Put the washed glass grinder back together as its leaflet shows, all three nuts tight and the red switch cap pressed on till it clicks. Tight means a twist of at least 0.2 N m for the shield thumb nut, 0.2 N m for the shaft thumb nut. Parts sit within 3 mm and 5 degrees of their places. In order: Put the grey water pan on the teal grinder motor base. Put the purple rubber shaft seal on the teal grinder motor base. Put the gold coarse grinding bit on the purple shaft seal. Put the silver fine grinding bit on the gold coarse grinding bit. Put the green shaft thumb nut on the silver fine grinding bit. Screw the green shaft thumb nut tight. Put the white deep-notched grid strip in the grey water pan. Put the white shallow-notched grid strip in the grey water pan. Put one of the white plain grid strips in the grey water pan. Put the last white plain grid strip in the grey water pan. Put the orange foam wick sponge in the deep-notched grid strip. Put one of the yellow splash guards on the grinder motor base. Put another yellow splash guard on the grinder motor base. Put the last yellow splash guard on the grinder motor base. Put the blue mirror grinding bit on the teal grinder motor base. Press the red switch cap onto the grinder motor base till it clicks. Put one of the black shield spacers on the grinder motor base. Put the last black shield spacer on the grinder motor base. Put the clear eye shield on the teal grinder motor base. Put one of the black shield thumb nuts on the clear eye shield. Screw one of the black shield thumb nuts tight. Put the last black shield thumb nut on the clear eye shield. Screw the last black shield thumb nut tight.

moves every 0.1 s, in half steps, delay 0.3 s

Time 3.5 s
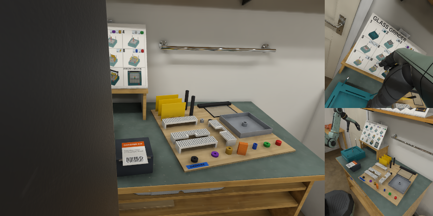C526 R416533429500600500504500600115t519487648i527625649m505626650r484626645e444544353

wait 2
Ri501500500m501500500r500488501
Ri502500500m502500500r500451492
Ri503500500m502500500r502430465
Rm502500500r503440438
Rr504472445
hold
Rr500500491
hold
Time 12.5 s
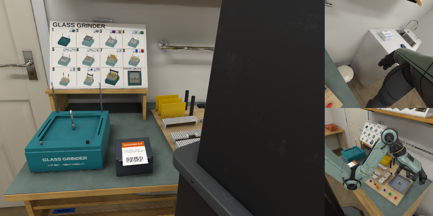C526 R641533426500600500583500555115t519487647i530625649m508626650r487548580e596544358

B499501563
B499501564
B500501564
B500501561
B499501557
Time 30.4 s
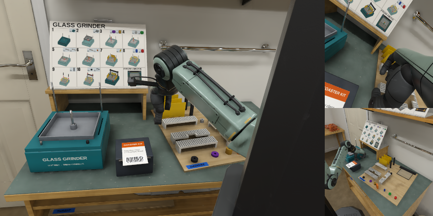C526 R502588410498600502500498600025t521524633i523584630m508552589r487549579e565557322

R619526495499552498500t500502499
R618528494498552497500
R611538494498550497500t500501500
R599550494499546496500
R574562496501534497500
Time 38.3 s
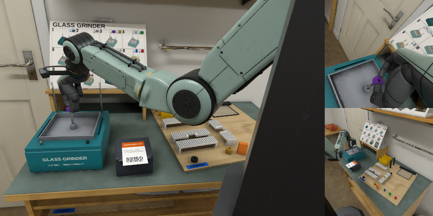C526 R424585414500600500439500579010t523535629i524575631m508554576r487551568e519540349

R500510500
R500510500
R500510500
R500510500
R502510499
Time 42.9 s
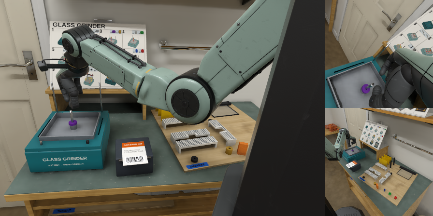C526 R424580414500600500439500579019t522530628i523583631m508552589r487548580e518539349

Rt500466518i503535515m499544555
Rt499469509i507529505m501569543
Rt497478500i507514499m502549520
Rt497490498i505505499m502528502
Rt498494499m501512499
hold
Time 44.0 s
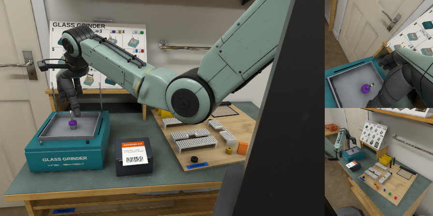C526 R424580414500600500439500579115t520487647i531625649m508625650r487548580e518539349

R574490499t500511500i500490500m500489500
R597500498500498500500t500511500i500490500m500489500
R610508499500496500500t500511500i500490500m500489500
R616512498t500511500i500489500m500489500
R618514496499498498500t500512500i500489500m500489500
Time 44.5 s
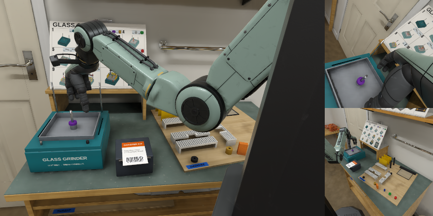C526 R437576414500600501439499579089t520503649i531610650m508612650r487548580e530546346

R619518498499498498500t500510500i500489500m500489500
R619518498499498498500t500510500i500489500m500489500
R619516498499498498500t500509500i500489500m500489500
R619516498499496498500t500509500i500490500m500489500
R619518498t500507500i500495500m500495500
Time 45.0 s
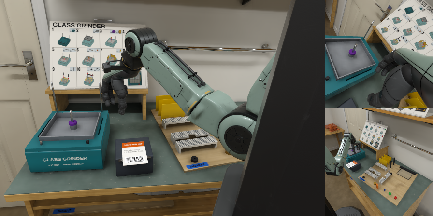C526 R469580413499600501436499577055t520519649i531593650m508595650r487548580e552555336

R619518498501498497500t500503500i500497500m500495500
R619516498501498497500t500499500m500499500
R618516496499498498500t500503499i500497499m500497499r500500499
R613516497499498498500t500501500i500499500m500499500r500499500
R610516499499498498500t500502500r500500499
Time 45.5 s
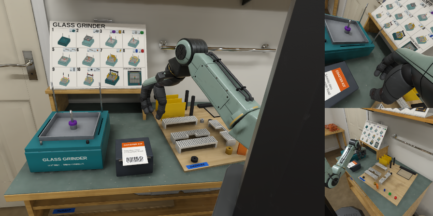C526 R502584413499600501434499575033t520530649i531582650m508583650r487548580e567557321

R605516500499498498500t500504499i500498500m500498500r500500498
R603516499501498497500t500501500i500501500m500500501r500501500
R603516499499498496500i500501500r500500501
R603516499498498497500m500501500
R603522499499498498500t500499500
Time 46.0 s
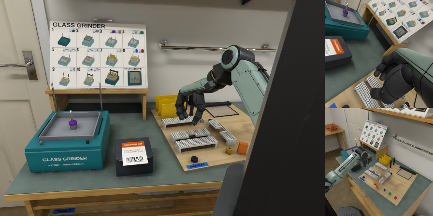C526 R530587412498600501433498574030t520531648i531580650m508581649r487548579e569557313

R604536501499498498500
R597550501499498498500
R572562500
R543566500499498496500
R522556500
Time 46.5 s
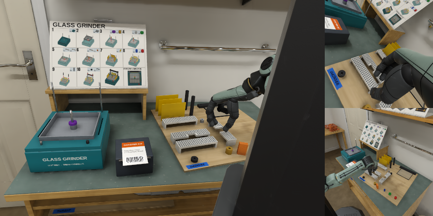C526 R561595412499600501431498572031t520531648i531581650m508581650r487548580e566557313

R507540500
R502520499
hold
R500500500
hold
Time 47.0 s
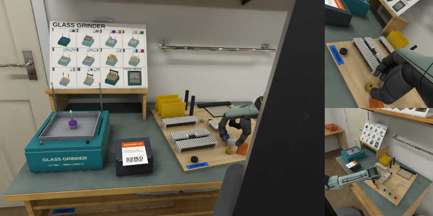C526 R570609412500600500430500571031t520531648i531581650m508581650r487548580e565557313

R500506500
R498522501
R498536501498502501500
R498538501
R500532500t500502500i500498500m500498500
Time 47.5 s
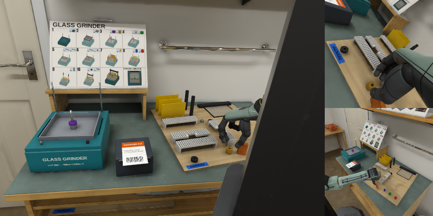C526 R570612412500600500430500571031t520531648i531581650m508581650r487548580e565557313

R500518500t500504500i500495500m500496500
Rm500496500
Rt500503500i500495500m500495500
Rt500503500i500495500m500495500
Rt500503500i500495500m500495500
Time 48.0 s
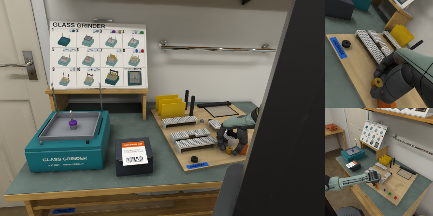C526 R569618412500600500431500572025t520534648i531578650m508578650r487548580e566557313

Rt500503500i500495500m500495500
Rt499500500i500499500m500499500
Rt500506499i499497499m500498499r500500499
Rt501512497i499495498m500496498r500500496
Rt502515495i499493497m500494497
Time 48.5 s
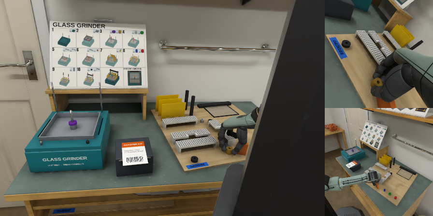C526 R569618412500600500431500572017t520536649i531572650m508572650r487548580e566557313

Rr500500496
Rt501514496i499491497m499493497r500500497
R500494500r500500497
R500476500r500501497
R497454499i498492498r500501497
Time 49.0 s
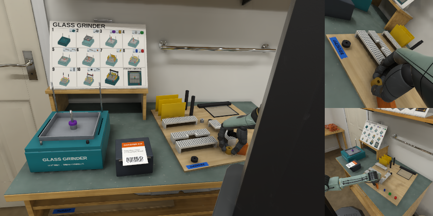C526 R569618412500600500431500572014t520538648i531572650m508572649r487548574e566557313

R490432499
R476418499t502514496r500501497
R451410502
R427416503501502502500
R408436503i498491497r500501498
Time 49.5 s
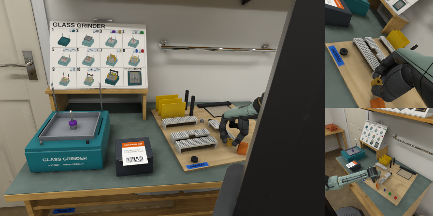C526 R568606412500600500431500572014t519538648i531571650m507571649r487549571e565557313

R397458501498502501500
R395472500
R396480502501502502500
R397484504
R394486503499502503500
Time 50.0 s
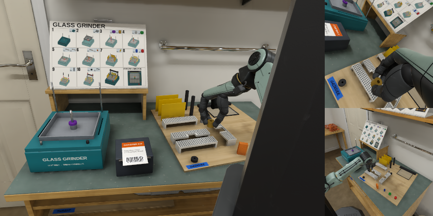C526 R542588412501600500432501573014t520538648i531572650m507571649r487551567e568557312

R390486501499504503500
R386484501
R382484504502502503500
R380484503
R377482502499502503500
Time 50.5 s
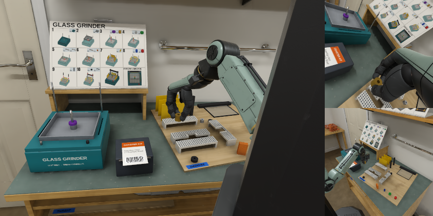C526 R512584412501600500434501575014t519538648i531572650m507571649r487551567e568557320

R376482501499504503500
R375482503
R375482503501502502500
R377482502
R377482502501502502500
